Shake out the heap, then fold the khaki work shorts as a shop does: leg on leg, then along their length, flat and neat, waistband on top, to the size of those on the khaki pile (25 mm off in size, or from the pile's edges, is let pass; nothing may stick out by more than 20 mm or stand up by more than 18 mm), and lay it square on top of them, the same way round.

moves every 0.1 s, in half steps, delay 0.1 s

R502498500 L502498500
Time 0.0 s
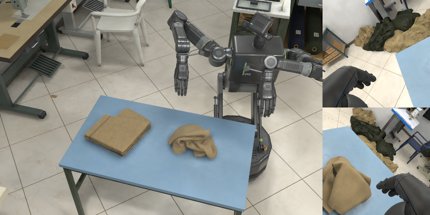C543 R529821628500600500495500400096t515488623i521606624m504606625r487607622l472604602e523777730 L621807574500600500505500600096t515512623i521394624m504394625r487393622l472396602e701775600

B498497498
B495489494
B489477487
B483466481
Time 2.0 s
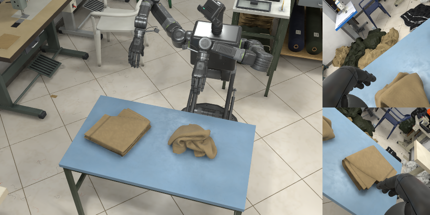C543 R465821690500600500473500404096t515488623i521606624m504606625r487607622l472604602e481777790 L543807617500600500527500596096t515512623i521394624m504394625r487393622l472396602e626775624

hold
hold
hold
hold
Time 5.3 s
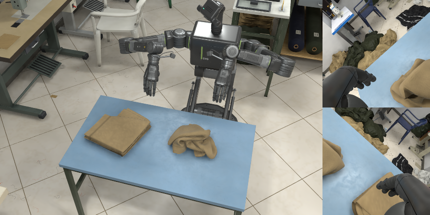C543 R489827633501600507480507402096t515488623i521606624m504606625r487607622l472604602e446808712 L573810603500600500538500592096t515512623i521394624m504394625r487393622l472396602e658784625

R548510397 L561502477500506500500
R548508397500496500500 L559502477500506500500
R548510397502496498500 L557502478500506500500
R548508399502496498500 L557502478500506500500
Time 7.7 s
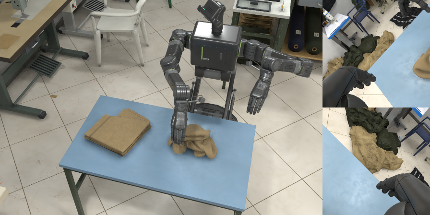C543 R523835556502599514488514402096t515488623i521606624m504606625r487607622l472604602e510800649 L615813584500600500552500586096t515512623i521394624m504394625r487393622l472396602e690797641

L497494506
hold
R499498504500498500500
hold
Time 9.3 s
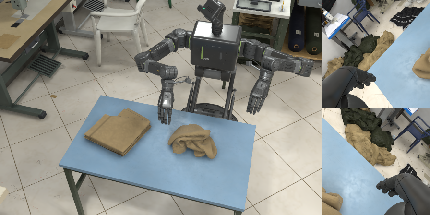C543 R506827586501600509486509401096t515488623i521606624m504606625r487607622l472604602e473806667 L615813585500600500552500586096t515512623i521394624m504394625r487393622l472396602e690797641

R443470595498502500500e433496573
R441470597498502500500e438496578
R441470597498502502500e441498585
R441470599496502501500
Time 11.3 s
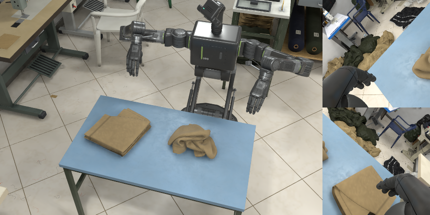C543 R465808655500600500481500402096t515488623i521606624m504606625r487607622l472604602e445805738 L614813585500600500552500586096t515512623i521394624m504394625r487393622l472396602e690797641

hold
hold
R502496500
hold
R502498500
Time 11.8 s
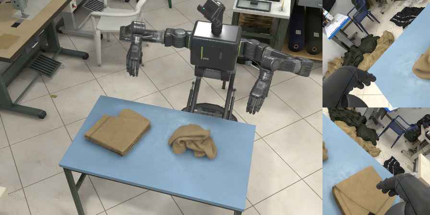C543 R465808655500600500481500402096t515488623i521606624m504606625r487607622l472604602e445805737 L614813585500600500552500586096t515512623i521394624m504394625r487393622l472396602e690797641

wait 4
L498498502502500502500
L491500502503500507500
L481500503504498511500
L471500503507496518500
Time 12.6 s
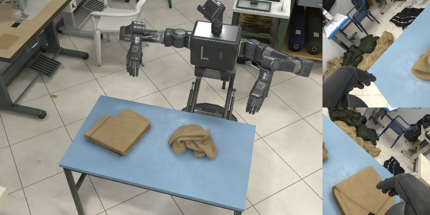C543 R465808654500600500481500402096t515488623i521606624m504606625r487607622l472604602e445805737 L613813585498600501552500586096t515512623i521394624m504394625r487393622l472396602e690797640

L460500505510494524500
L450500505513494529500e493506493
L442498507516492536500e491502492
L433494508519490540500
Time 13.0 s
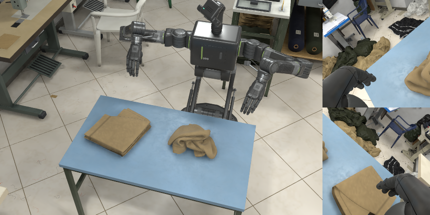C543 R465808654500600500481500402096t515488623i521606624m504606625r487607622l472604602e445805737 L605813586483598507549502587096t515512623i521394624m504394625r487393622l472396602e688799639

L429490511526486548500
L425486510531486551500e488514488
L421480509536484556500e488514488
L419474509544482559500e488518488
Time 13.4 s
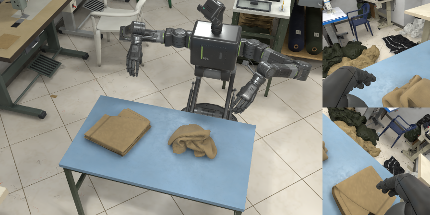C543 R465808654500600500481500402096t515488623i521606624m504606625r487607622l472604602e445805737 L589811588453586520540500591096t515512623i521394624m504394625r487393622l472396602e686801637

L421466508551480565500e483520485
L424458504556478568500e486524487
L432454495564476571500e484524487
L441450487574478573500e479526484
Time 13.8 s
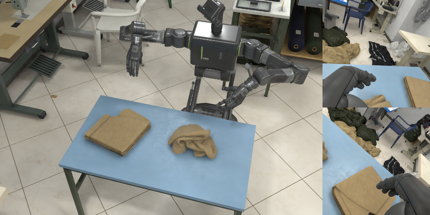C543 R465808654500600500481500402096t515488623i521606624m504606625r487607622l472604602e445805737 L572804589420548535531484594096t515512623i521394624m504394625r487393622l472396602e683804634

L451448477582478574500e479530484
L464450465587476577500e478534486
L477456451593476579500e480534488
L494466436599478582500e478536488
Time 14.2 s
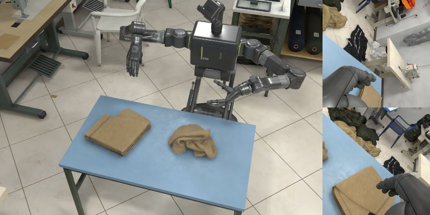C543 R465808654500600500481500402096t515488623i521606624m504606625r487607622l472604602e445805737 L560792585406484529533451580096t515512623i521394624m504394625r487393622l472396602e678810631

L509484422602478584500e476540487
L523504413606478587500
L534524409607478591500
L540538406612480596500e469538490
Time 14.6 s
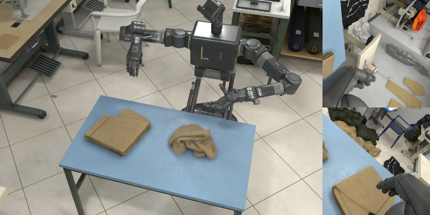C543 R465808654500600500481500402096t515488623i521606624m504606625r487607622l472604602e445805737 L562786568432429483559432544096t515512623i521394624m504394625r487393622l472396602e674817628

L530532414608484596500e460524484
L509514432599490590500e453504479
L489508451591496580500e448492476
L476512467588500576500e448486476
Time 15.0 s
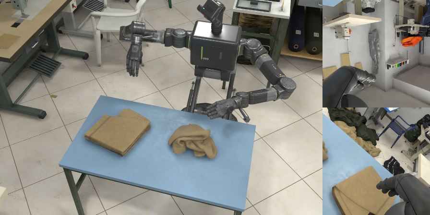C543 R465808654500600500481500402096t515488623i521606624m504606625r487607622l472604602e445805737 L569793548483438424592463510096t515512623i521394624m504394625r487393622l472396602e666823625

L468524478588500572500e447484478
L457534492589498566500e445484479
L451540503587498559500e444482483
L449548511584496549500e444482485
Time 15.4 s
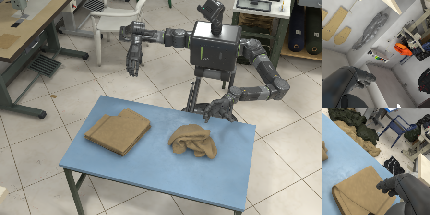C543 R465808654500600500481500402096t515488623i521606624m504606625r487607622l472604602e445805737 L563799542503491400600510503096t515512623i521394624m504394625r487393622l472396602e655820621

L455554500577492533500
L462558487566492515500
L467556480557496503500e439482490
L468552486553500500500e440484493
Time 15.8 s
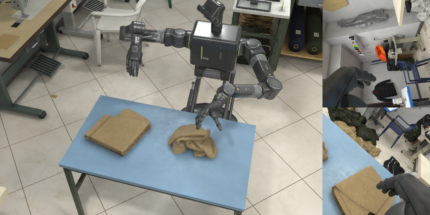C543 R465808655500600500481500402096t515488623i521606624m504606625r487607622l472604602e445805737 L553812542504544410594528518096t515512623i521394624m504394625r487393622l472396602e644816618

L466544498551504499500
L466538506547506501500
L467532512544508502500
L469530514542510504500
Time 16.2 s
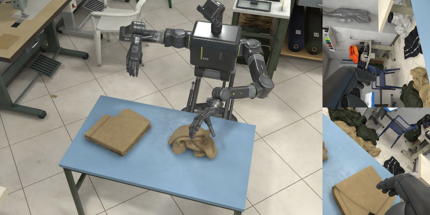C543 R465808654500600500481500402096t515488623i521606624m504606625r487607622l472604602e444805737 L546823541504573431595519526096t515512623i521394624m504394625r487393622l472396602e632812617

L466524518538512505500e448482504
L465516524533512506500e452480505
L467510526531512508500e456482506
L474512528531512508500e460488507
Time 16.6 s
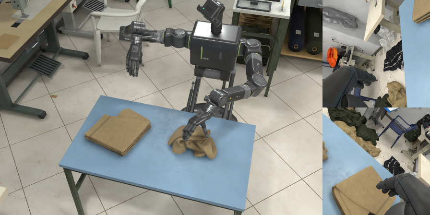C543 R465808654500600500481500402096t515488623i521606624m504606625r487607622l472604602e445805737 L538830545497588453596515523096t515512623i521394624m504394625r487393622l472396602e622809618

L493518525534510504500e468492506
L520528522535506498500
L543536518534502494500
L550534518530500491500
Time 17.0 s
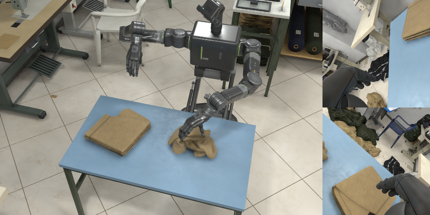C543 R465808655500600500481500402096t515488623i521606624m504606625r487607622l472604602e445805737 L536834551493597475597512520096t515512623i521394624m504394625r487393622l472396602e616807619

L546530517526500491500
L538522515522502494500
L530516514517502495500
L524512511513500496500
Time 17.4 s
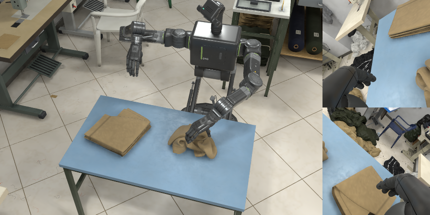C543 R465808655500600500481500402096t515488623i521606624m504606625r487607622l472604602e445805737 L545841554498600494598503520096t515512623i521394624m504394625r487393622l472396602e617809619

L517508507507500497500
hold
L506498503
hold
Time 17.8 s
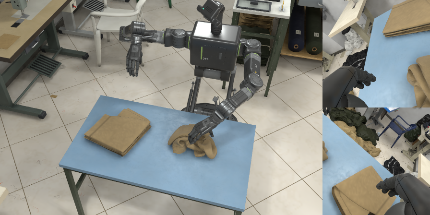C543 R465808654500600500481500402096t515488623i521606624m504606625r487607622l472604602e444805737 L548843556500600500598500520096t515512623i521394624m504394625r487393622l472396602e618809618

hold
L502498502502500500500
hold
L503496507500500500500 B501500500
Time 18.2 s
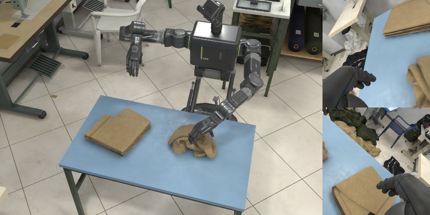C543 R465808655500600500481500402096t515488623i521606624m504606625r487607622l472604602e444805737 L548843556500600500598500520096t515512623i521394624m504394625r487393622l472396602e618809618

L506496511 B504500500
L507498516 B507500500
L507500518 B510500500
L508500524 B512500500
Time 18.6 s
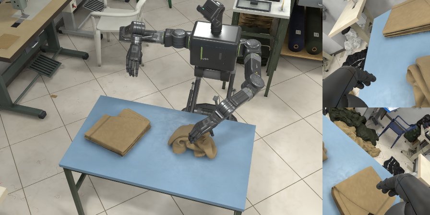C543 R464808653500600500481500402096t515488623i521606624m504606625r487607622l472604602e444805736 L548843556500600500598500520096t515512623i521394624m504394625r487393622l472396602e620810617

L511498529 B513500500
L512498533 B514500500
L512498535 B515500500
L510498532 B515500500
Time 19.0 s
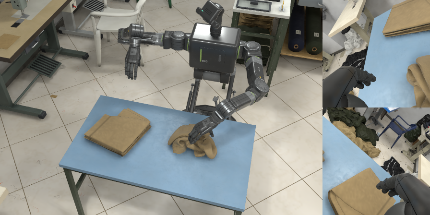C543 R463808648500600500481500402096t515488623i521606624m504606625r487607622l472604602e443805730 L548843556500600500598500520096t515512623i521394624m504394625r487393622l472396602e626814611

L509498528 B513500500
L509498526 B512500500
L508496524 B509500501
L507496516 B507500501
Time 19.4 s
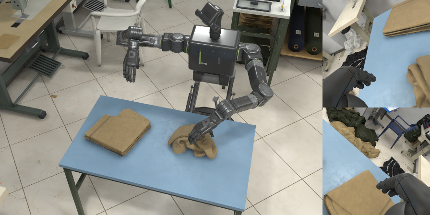C543 R461808642500600500481500402096t515488623i521606624m504606625r487607622l472604602e441805725 L548843556500600500598500520096t515512623i521394624m504394625r487393622l472396602e630816605

R504496503 L504496511
hold
hold
hold
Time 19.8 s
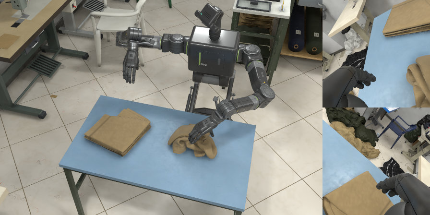C543 R461808640500600500481500402096t515488623i521606624m504606625r487607622l472604602e440805723 L548843556500600500598500520096t515512623i521394624m504394625r487393622l472396602e632816603

hold
hold
L500506500502500500500t500499500i500501500r500502500l500502501
L500514500504502501500t500491502i500504501m500503500r500506500l500504502
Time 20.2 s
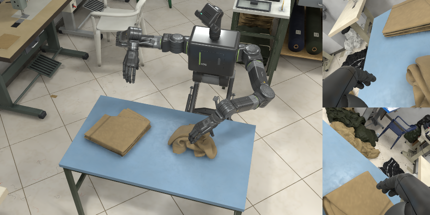C543 R461808640500600500481500402096t515488623i521606624m504606625r487607622l472604602e440805723 L548843556500600500598500520096t515512623i521394624m504394625r487393622l472396602e632816603

L500522500504502501500t500498501i500501501m500502500r500502500l500501501
L498524500506502501500t500495501i500505501m500505500r500505500l500501501
L498528500506502501500t500496500i500507500m500505500r500505500
L496530499506504501500t500494500i500508500m500507500r500507500l500503502
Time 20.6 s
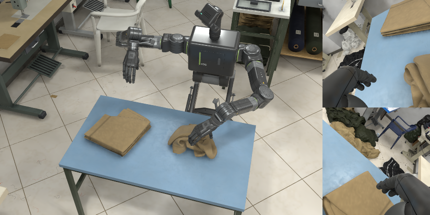C543 R461808640500600500481500402096t515488623i521606624m504606625r487607622l472604602e440805723 L548847556500600503598500519096t515508624i521397625m504396625r488397622l472398603e630818604

L498534500508504501500t500496500i500507499r500505500l500504502
L496534501507504503500t500494500i500502499m500507500r500507500l500506503
L498536502507504503500i500505500m500510500r500505500l501508504
L498538502508502501500t500493500i500507500m500507500r500507500l501508503
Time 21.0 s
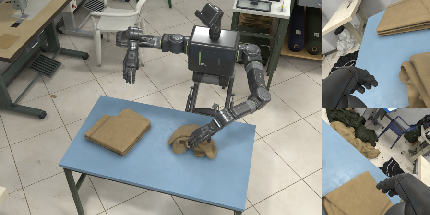C543 R461808640500600500481500402096t515488623i521606624m504606625r487607622l472604602e440805723 L547854556499600508599500517080t515501625i521407625m504404625r488405622l472402606e628822604

L498542502510504502500t500490500i500505500m500509500r500505500l501510502
L496542501510504502500t500489500i500506500m500507500r500507500l500508501
L496540501508502501500t500491500i500505500m500505500l500506500
L497540504506502501500t500497500i500505500m500505500r500505500l500505500
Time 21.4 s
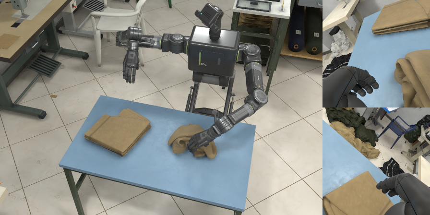C543 R461808640500600500481500402096t515488623i521606624m504606625r487607622l472604602e440805723 L546862556498599515599500514061t515490625i521414625m504415625r488413622l473414609e624825605

L499538506t500497500i500505500m500505500r500505500
L500540508t500497500i500505500m500505500r500505500l500503500
L500536510i500502500m500501500r500505500
L500534510t501485498i500508499m500504499r500504500l500502500
